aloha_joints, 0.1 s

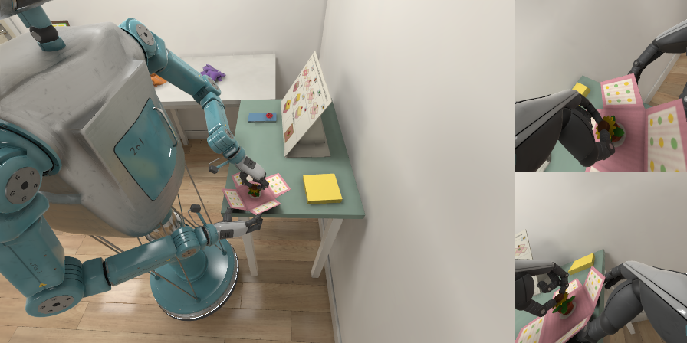R joints -13 15 -33 100 9 -9 70, 341 -3 31, 21 88 -42, 97 -26 -5, 85, tips 15 -3 124, 21 97 125, 4 97 125. L joints 28 36 -70 117 2 -72 63, 367 99 35, 1 1 -100, -97 23 0, 8, tips 18 -30 107, 18 -61 108, 6 -44 65. Torso joints 386. Base. Camera 456 -419 715, -10 66 -75, 100 8 -6
[0.496, 0.625, -1.230, 2.035, 0.030, -1.251, 1.096, 0.08, 0.018, -0.030, 0.107, 0.018, -0.061, 0.108, 0.006, -0.044, 0.065, -0.233, 0.268, -0.577, 1.741, 0.155, -0.151, 1.230, 0.88, 0.015, -0.003, 0.124, 0.021, 0.097, 0.125, 0.004, 0.097, 0.125, 0.386, 0.000, 0.000, 0.000]

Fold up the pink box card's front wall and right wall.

[0.494, 0.624, -1.231, 2.025, 0.030, -1.241, 1.098, 0.00, 0.017, -0.033, 0.105, 0.019, -0.056, 0.106, 0.006, -0.044, 0.066, -0.230, 0.220, -0.574, 1.763, 0.134, -0.202, 1.213, 0.89, 0.015, -0.003, 0.124, 0.021, 0.097, 0.125, 0.004, 0.096, 0.125, 0.385, 0.000, 0.000, 0.000]
